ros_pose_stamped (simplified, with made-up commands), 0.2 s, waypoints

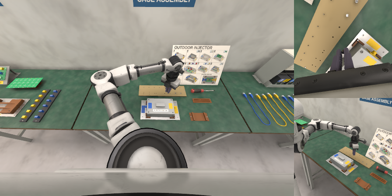R 682 -147 93, 1 -1 -100, -67 -75 0, 8. Base. Head 0 55. Camera 242 0 633, 57 0 -82, 0 -100 0
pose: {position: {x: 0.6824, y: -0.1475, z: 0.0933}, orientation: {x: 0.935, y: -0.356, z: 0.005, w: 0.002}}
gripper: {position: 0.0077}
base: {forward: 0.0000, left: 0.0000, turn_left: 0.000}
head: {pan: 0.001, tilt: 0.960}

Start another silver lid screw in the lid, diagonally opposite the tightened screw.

pose: {position: {x: 0.6447, y: -0.1129, z: 0.1059}, orientation: {x: 0.989, y: -0.147, z: 0.001, w: 0.002}}
gripper: {position: 0.0052}
head: {pan: -0.001, tilt: 0.959}
